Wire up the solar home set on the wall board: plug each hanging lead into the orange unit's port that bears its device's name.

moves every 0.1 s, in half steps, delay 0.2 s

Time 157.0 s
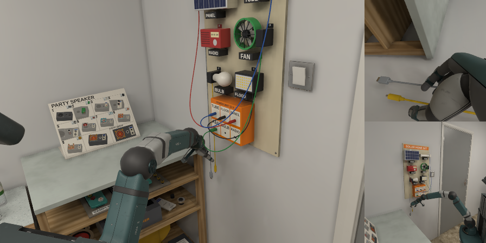C521 R520656539561578517474500596017t515525624i515570625m507544574e463596424

R518550514t501512497i502487497m500500498
R518540514500502500500t500503499i500497499m499500500
R518526510t501512497i502488497m500500498
R516514508500502500500t500494502i499505502m500500501
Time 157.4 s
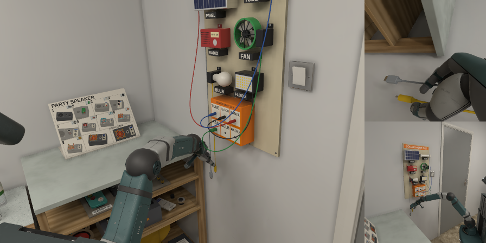C521 R523666541561578515474501597005t516533623i516561624m507544573e465599428

R512508504500502500500t499494502m500500501
hold
R502498500
hold
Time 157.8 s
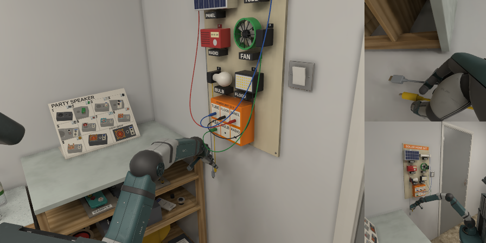C521 R526668543561578515476500597010t515529624i516564625m506544574e467602431

hold
hold
hold
hold
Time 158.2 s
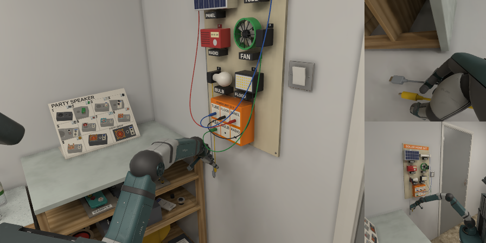C521 R526668543561578515476500597011t515528625i516565626m506544574e467602431

hold
hold
hold
hold
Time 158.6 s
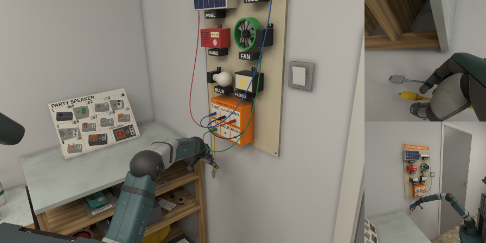C521 R526668543561578515476500597011t515528625i516565626m506544574e467602431

hold
hold
hold
hold
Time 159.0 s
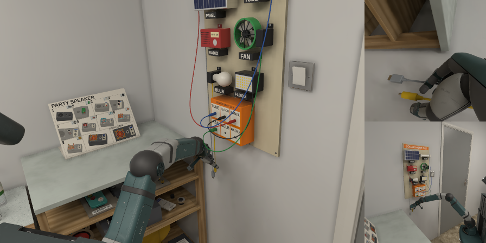C521 R526668543561578515476500597011t515528625i516565626m506544574e467602431

Rt500506500i500495500
hold
Rt500506500i500494500
Rt500505500i500494500
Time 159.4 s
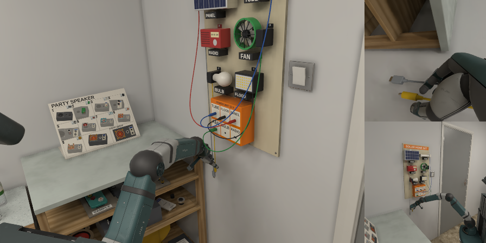C521 R526668543561578515476500597006t515532625i516562626m506544574e467602431

Rt500505500i501494500
Rt500505500i501494500
Rt500501499
Rt501507498i501492498m500500499
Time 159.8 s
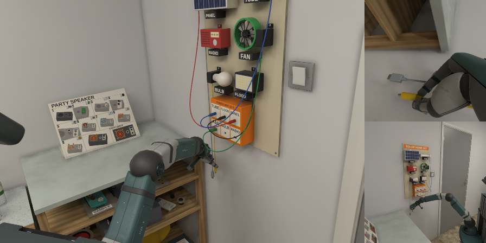C521 R526668543561578515476500597000t515536625i516557626m506544574e467602431

Rt501511497i502488496m500500497
Ri502490496
Rt501507498i501493498m500500497
Ri501494498m500500497
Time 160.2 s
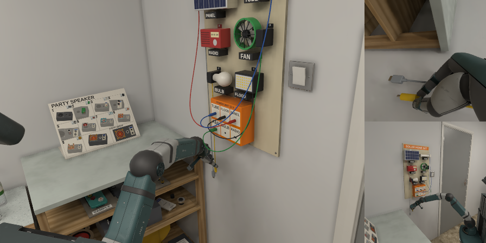C521 R526668543561578515476500597000t515537625i517554626m506544572e467602431

Rm500500497
Rm500500497
hold
hold
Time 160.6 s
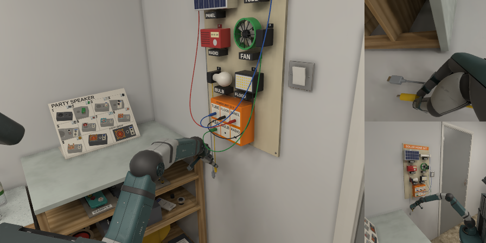C521 R526668543561578515476500597000t515537625i517555626m506544569e467602431

hold
hold
hold
R498494490506498496500
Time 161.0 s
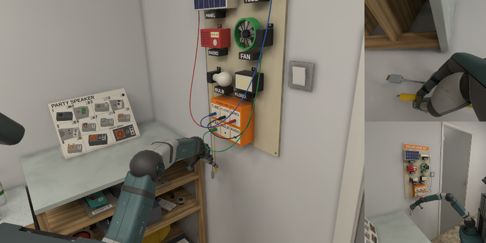C521 R526668543561578515476500597000t515537625i517555626m506544567e467602431

R494488478514498490500
R489482466520496482500
R487480458526494477500
R485474450529494471500t501508498i501492498
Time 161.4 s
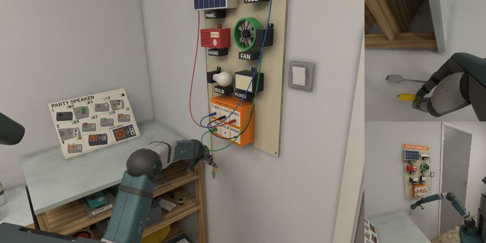C521 R526666540564574521475495597000t515537625i517555626m506544567e466599428

R485470446533496469500t501509497i501491497m500500499
R487470444535496467500t501510497i501490496m500501498
R487470446535498465500t501511497i501489496m500500497
R487470448535498463500t502512497i502488496m500500497
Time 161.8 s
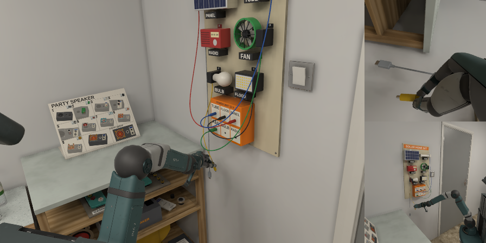C521 R523660530577552537468480593000t515537625i517554626m506544567e461591417

R489470450535500465500t502513496m500500498
R489468450535502465500
R487466452535502465500m500501499
R489466456535504463500
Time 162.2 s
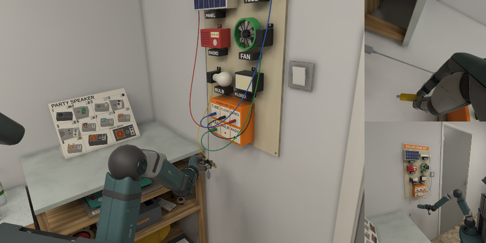C521 R520653520586521547461466586000t515538625i517554626m506544564e459588412

R491466460535506463500
R491462462535506465500
R491458466535508465500
R497450472535510465500
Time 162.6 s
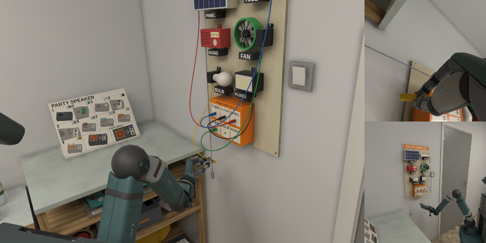C521 R517643509588483545452456576000t515538625i517555626m506545563e461590415

R504444480537512465500
R514436490533512469500
R522432500529512473500
R526436507522510482500t501511497i501488496
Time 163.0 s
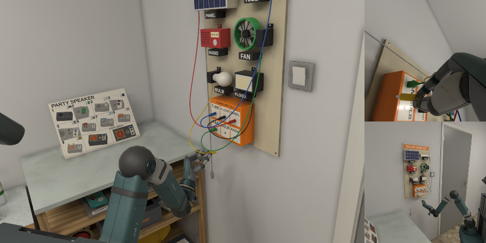C521 R516632504584456532447450569000t515538625i517555626m506545563e463593419

R526450513512508490500t501508498i501492497
R522464514t501507498i501493498m500499502
R518476512502502498500i501493498m500499503
R510488508m500499503
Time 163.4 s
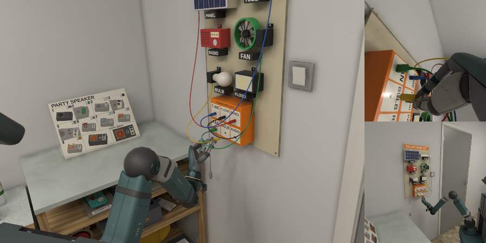C521 R522619505580443520446448566000t514537625i516554626m506545563e466595421

Rm500500502
hold
hold
hold
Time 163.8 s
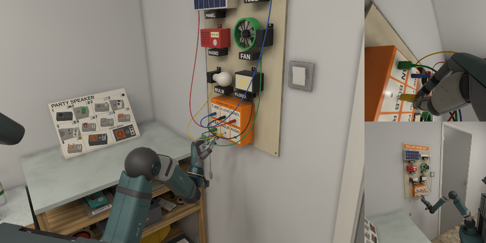C521 R523617507580443519446448566000t514538625i516555626m506544566e466595421

hold
hold
R504498502
R506498504500498502500
